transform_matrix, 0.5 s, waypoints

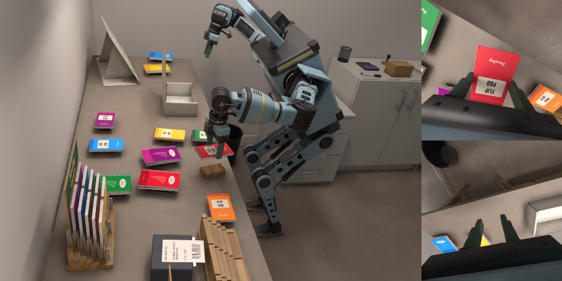R 426 -266 180, 22 0 -98, 2 100 1, 38. L 521 549 106, 0 0 -100, -25 97 0, 75. Base. Camera 807 1685 882, -19 -82 -53, -98 17 10
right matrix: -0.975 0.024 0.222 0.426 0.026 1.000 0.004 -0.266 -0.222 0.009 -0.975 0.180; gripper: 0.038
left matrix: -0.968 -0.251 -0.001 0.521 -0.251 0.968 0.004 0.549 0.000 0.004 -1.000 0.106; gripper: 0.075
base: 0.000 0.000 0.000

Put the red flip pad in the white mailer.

right matrix: -0.975 0.024 0.222 0.427 0.026 1.000 0.004 -0.266 -0.222 0.009 -0.975 0.180
left matrix: -0.844 -0.536 -0.002 0.533 -0.536 0.844 0.010 0.421 -0.004 0.009 -1.000 0.128; gripper: 0.065
